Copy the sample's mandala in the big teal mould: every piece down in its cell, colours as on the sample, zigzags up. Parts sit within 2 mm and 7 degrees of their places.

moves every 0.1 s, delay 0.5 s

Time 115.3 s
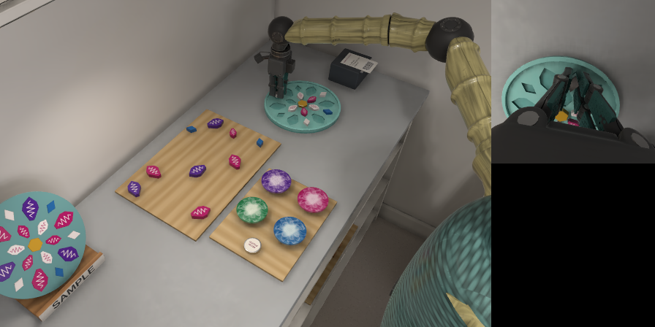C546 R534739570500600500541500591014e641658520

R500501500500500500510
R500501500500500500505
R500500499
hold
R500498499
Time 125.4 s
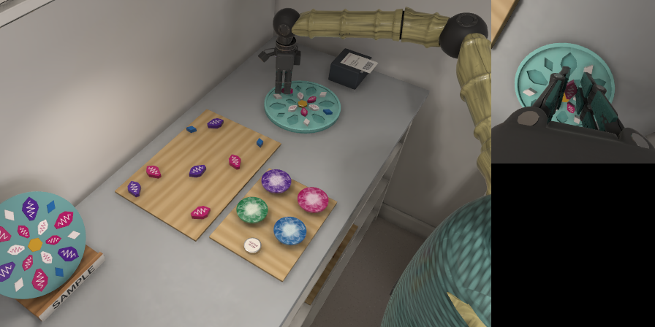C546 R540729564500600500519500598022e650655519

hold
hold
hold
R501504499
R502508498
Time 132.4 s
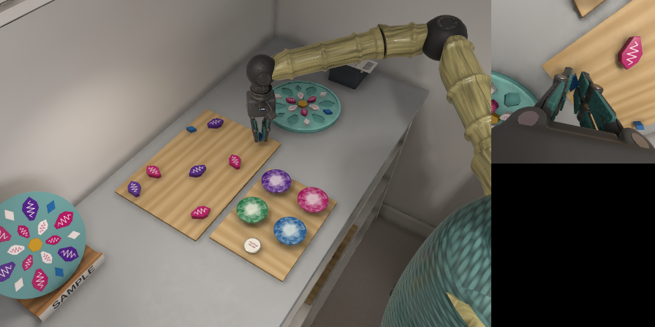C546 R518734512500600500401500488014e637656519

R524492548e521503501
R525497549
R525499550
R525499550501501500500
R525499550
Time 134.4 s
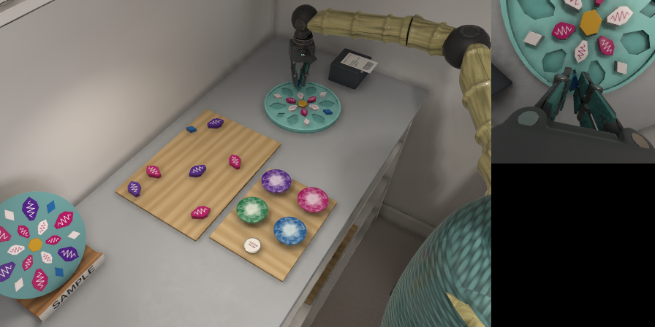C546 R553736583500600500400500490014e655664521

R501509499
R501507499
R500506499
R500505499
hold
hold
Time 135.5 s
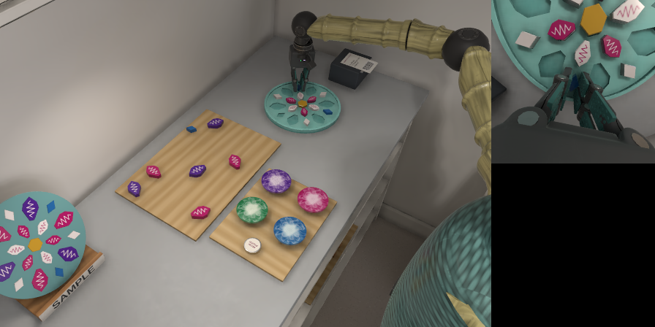C546 R553741583500600500400500492014e655666521

R499493499
R499487498
R498477495
R494469490
R486468477500499500500
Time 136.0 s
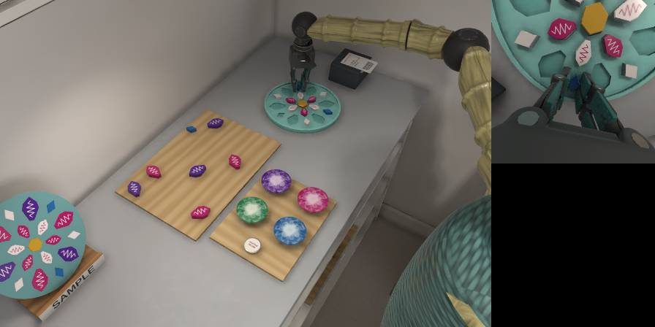C546 R554742583500600500400500492019e655666521

R478473465500498499528
R474481458500497499500
R472488455499495500500
R472495453499495500500
R472498453500495500500e488497500
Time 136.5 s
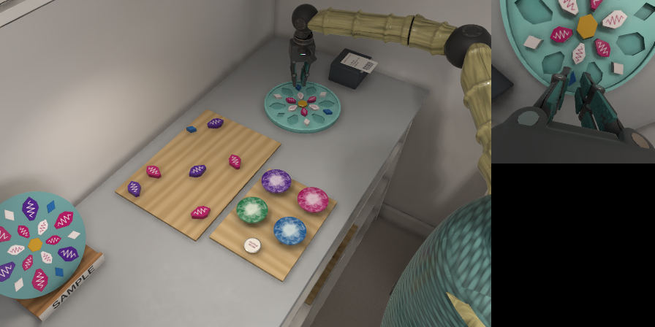C546 R552733581499600500400499492019e656662520

R471499453500495500500e486498500
R471499453499495500500e482498500
R471499453499496500500e480498500
R471500453499496500500e479496499
R472500453499495500500e477495498
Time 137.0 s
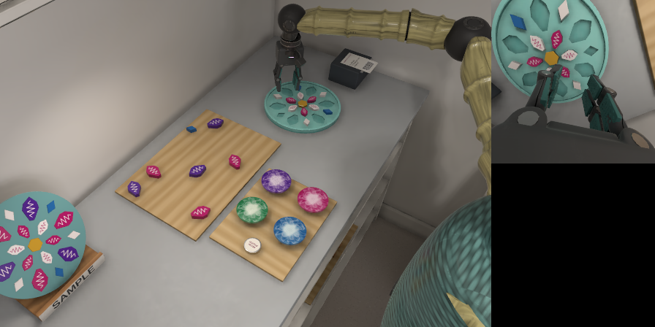C546 R539724559500600500401500485047e653657520

R472500453500495500500e475494497
R471499453500495500500e473496497
R471500453499495500500
R472502454499495500500
R473505454500495500500
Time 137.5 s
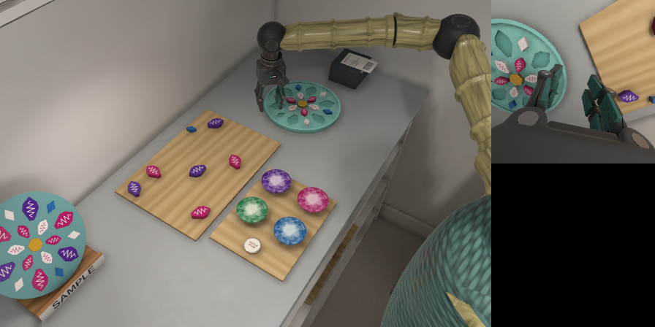C546 R524724534500600500403500477047e643655519

R475508458500495500500
R478511464499496501500
R484516474499496501500
R490518483500497500500
R495516492
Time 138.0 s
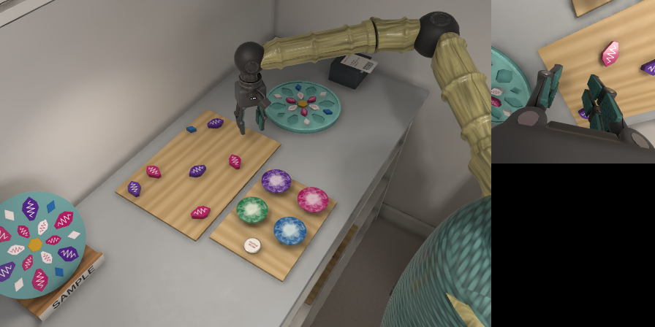C546 R509724508500600500405501468047e628652517

R498511497
hold
R501501500
hold
hold
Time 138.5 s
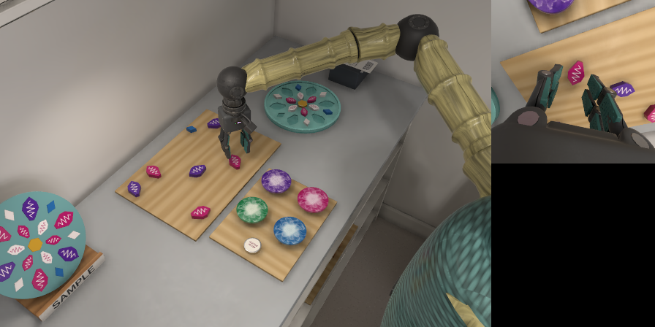C546 R500731492501600500408501461047e616653514

hold
R500500500500499500500
R500503500
R499509500
R499512500
R500512500
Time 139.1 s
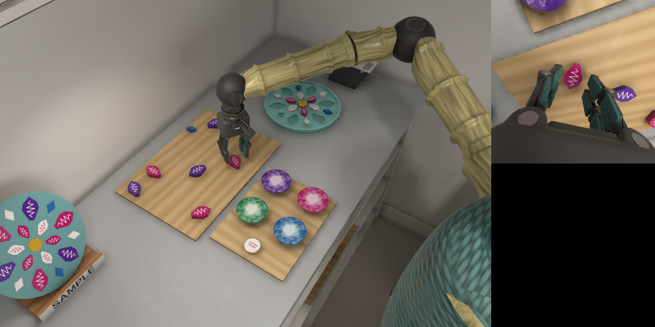C546 R499734491500600500408500461047e615655514

R500509500
R500506499e502508502
R500503499e500505501
hold
hold
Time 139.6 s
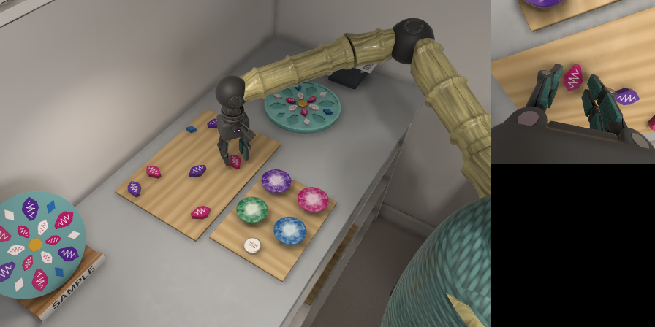C546 R499738491500600500408501460047e614656515

R500499500500500500460
R500500500500500500460
R500500500500500500460
R500500499500500500490
R500499499500500500490
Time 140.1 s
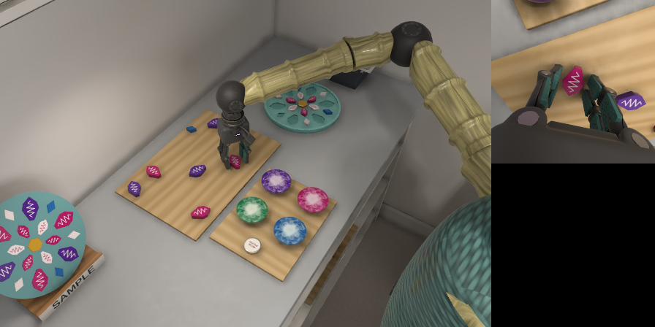C546 R499741491500600500408500460047e614658515

R500496500500500500490
R500491500
R500486500
R500484499
R500489499
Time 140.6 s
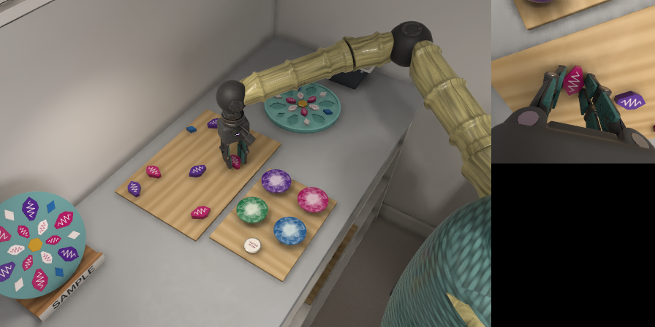C546 R499740491500600500408500460035e614658515

hold
R499499500
hold
R500498500
R501494501500502500500
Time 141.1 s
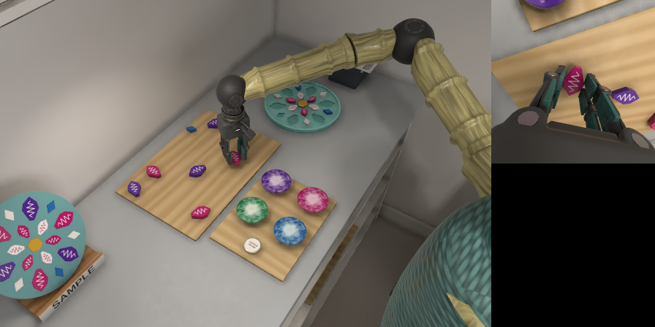C546 R499735491500600500408500460035e615656515

R503489503500505500500
R508483510500507500500
R514480518500509500500
R522482529500510500500
R529487538500510500500
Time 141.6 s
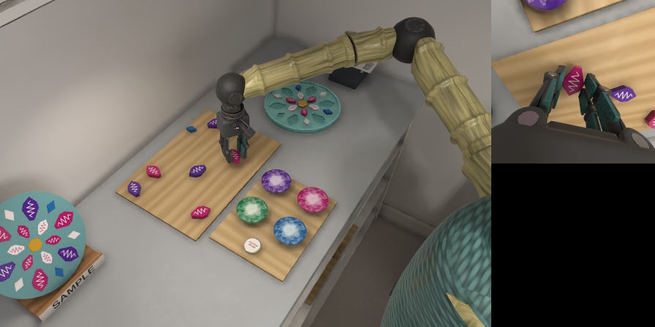C546 R499734491500600500408500460035e615655515

R532492542500510500500
R533495542500510500500e534504505
R532498542500510499500e534508505
R533500542500510499500e532505503
R533500543501510500500e531503502
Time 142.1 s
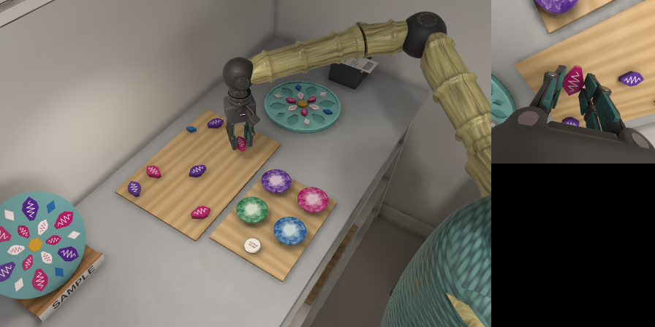C546 R506725501500600500403500475035e627651517

R532499542501510500500e530504501
R532499542500510499500e526506501
R533500543500510499500
R533500543501510500500
R533499542501510500500
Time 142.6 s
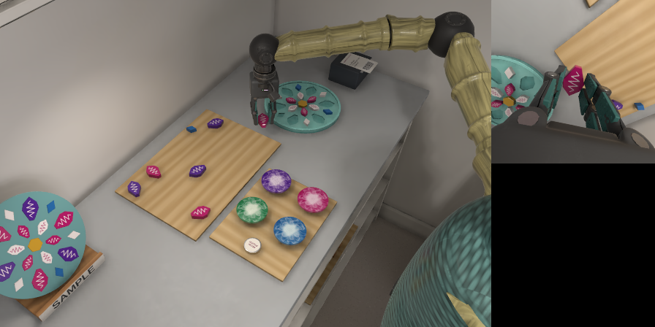C546 R522724522500600499400500491035e642653519

R532499541501510500500
R532501542501510499500
R533504543501510499500
R531506542500510500500
R528510536500510500500
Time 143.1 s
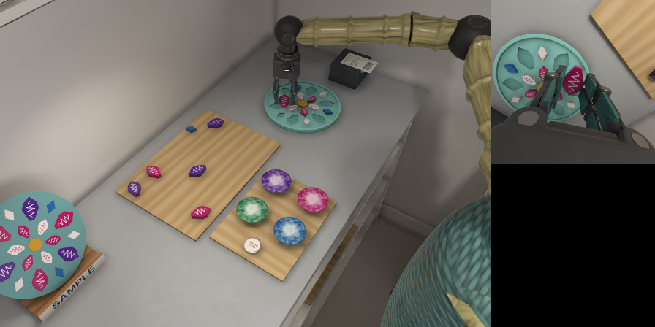C546 R540724546500600499401500510035e657656519

R524515530501509500500
R516520521501508500500
R509521512501506500500
R504516505501504499500e500509501
R501511500
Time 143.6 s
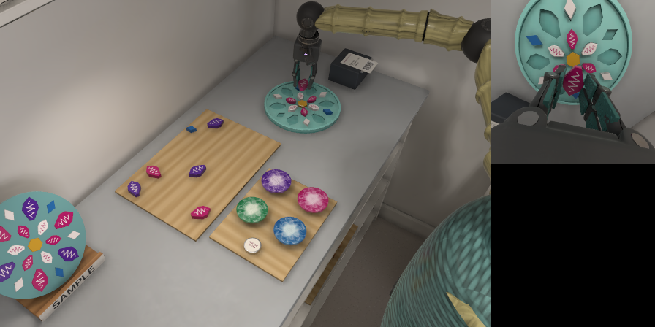C546 R558726572500600499405500530035e667659519

R500505499500501500500
hold
hold
hold
R499504499
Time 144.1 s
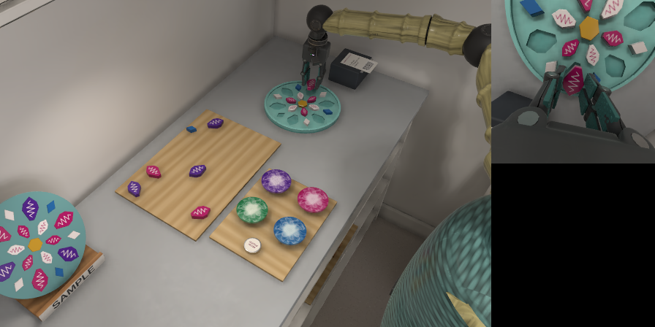C546 R565735580500600500409500541035e668662519

R499508499
R499509499
R500507499
R500506499
R500505499
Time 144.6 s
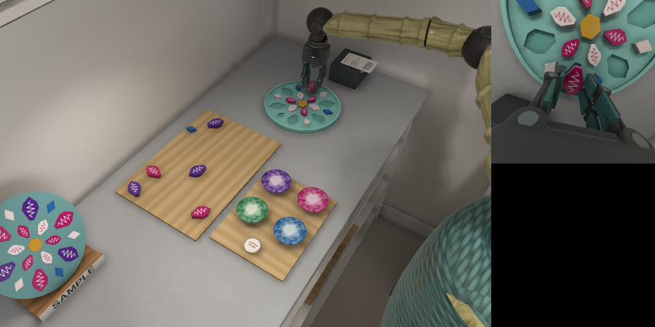C546 R565737580500600500409500542035e668663519

hold
R500501500
hold
hold
R500501500501500500510
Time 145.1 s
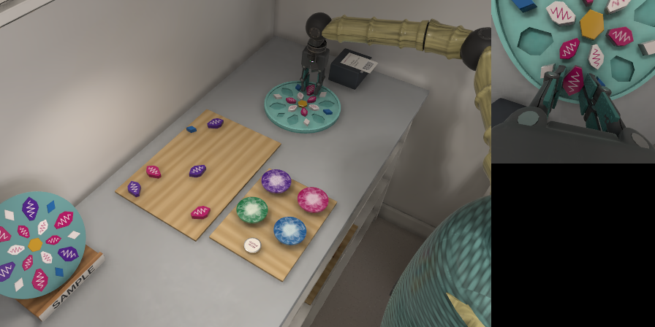C546 R565741580500600500409500542035e667665520

R500501500501500500505
R500501500500500500500
hold
R499495499
R499490499
R497482498
R494473496
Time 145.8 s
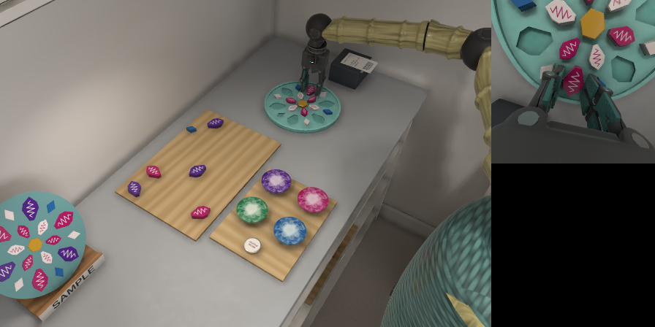C546 R565742580500600500409500542040e667665520

R484469490500501500500
R470469483500504500500
R460476478500507499507
R454484476500509499500
R453492474500511500500
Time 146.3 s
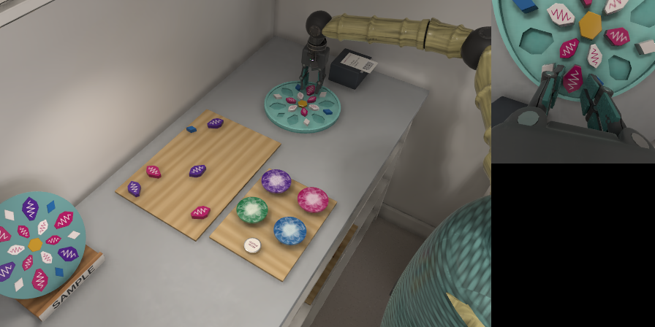C546 R564737580500600500409500542040e667662519

R452497473500512500500
R452499473500512500500e463498500
R452500474500511500500
R452500474500511500500
R452499474500512500500
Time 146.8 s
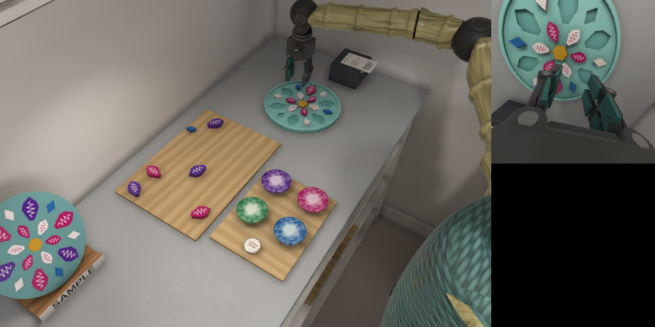C546 R548724571500600500413500550047e657657520

R452499473501512500500
R452500474501511501500
R452501474500511501500
R453503474500512500500
R455506474500512500500
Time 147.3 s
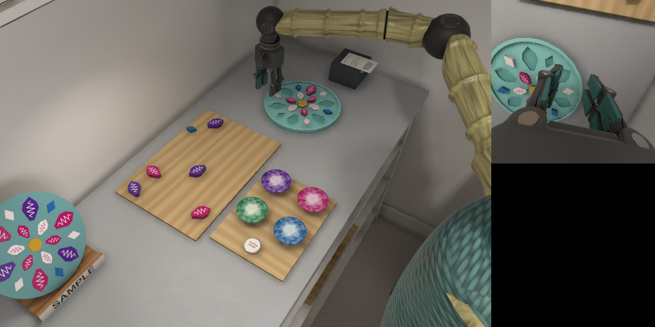C546 R520724555501600500428501569047e631654518

R460509477501511500500
R468513483501510501500
R478518488500509501500
R488518493500506501500
R496514497500503500500
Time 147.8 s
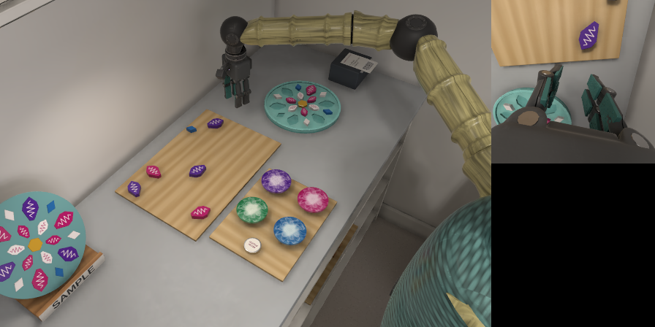C546 R497724542501600500443501582047e613653514

R500507500
R500503500
hold
hold
hold
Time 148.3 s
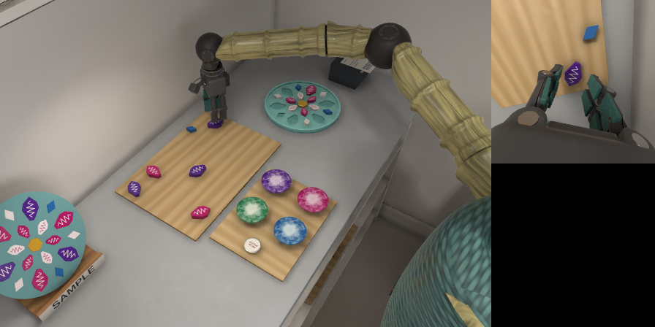C546 R482733533500600500458500591047e598657509

hold
hold
R501499500
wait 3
R500506499
R500512499500501500500
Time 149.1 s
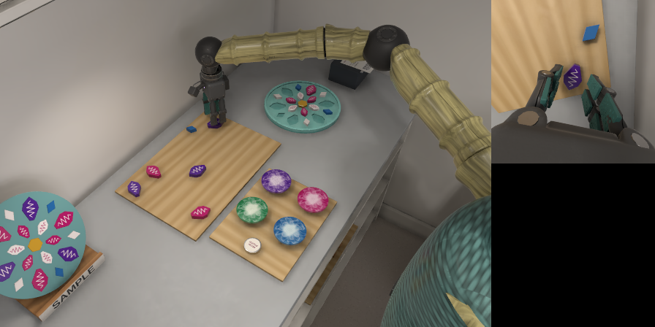C546 R482734533500600500459500591047e598657509

R501513500
R500510500
R500507499
R500505499
hold
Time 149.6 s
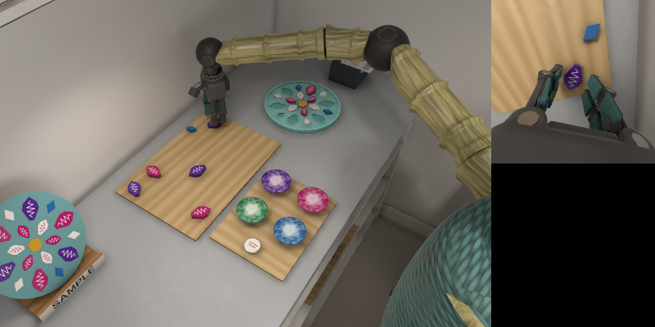C546 R482737533500600500459500591047e598659509

hold
R500499500500500500460
R500499500500500500460
R500499499500500500460
R500500499500500500490
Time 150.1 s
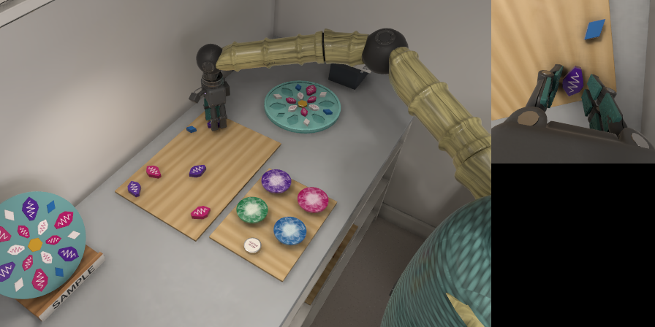C546 R482740533500600500460500591047e598660509

R500499500500500500490
R500496500501500500490
R500491499
R500486499
R500483499
R500488500
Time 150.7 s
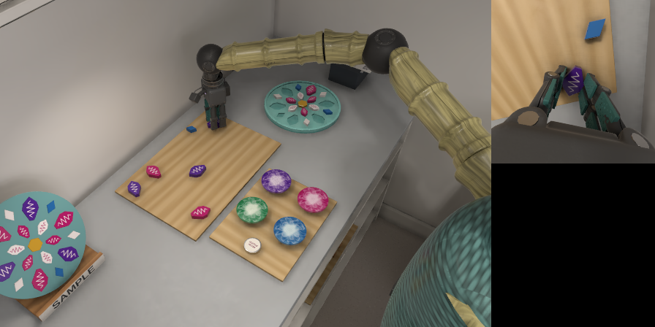C546 R482740533500600500460500591034e598660509

hold
hold
hold
R501494500500501500500
R503488500500502500500
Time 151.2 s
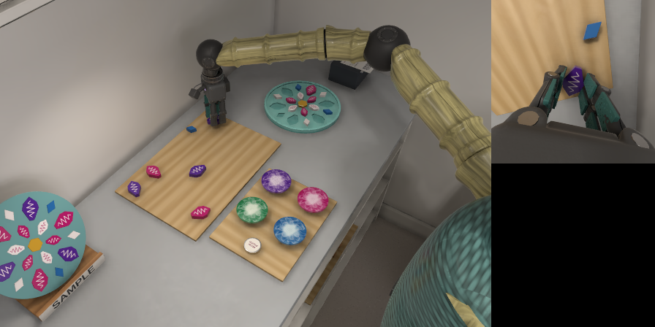C546 R482735533500600501460500591034e598657509

R512482503500503500500e515495505
R524480506500504500500e526491508
R537482510499504500500e538491511
R546486512499504500500e546492512
R551491514499504500500
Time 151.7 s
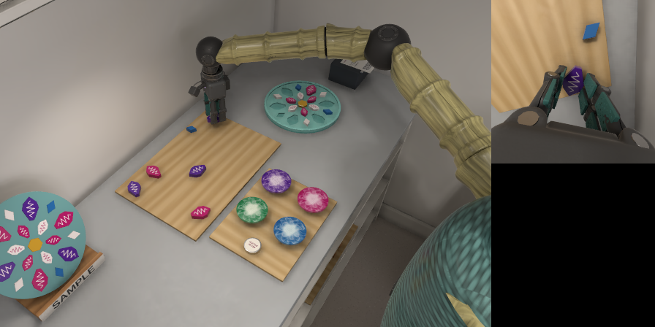C546 R483733534500600500461500592034e599656509

R552495514499504500500
R553498514500504499500
R553499514500504499500
R553499514499504499500
R553500514499504499500
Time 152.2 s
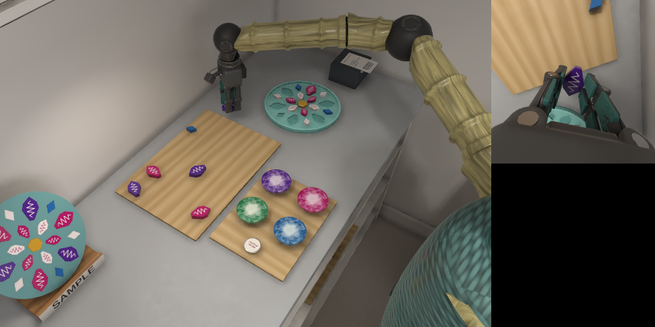C546 R497725538500600501467499594034e615652514

R552500514500505499500
R552500514500505500500
R552499514500504500500
R553500514500504499500
R552503514500504499500
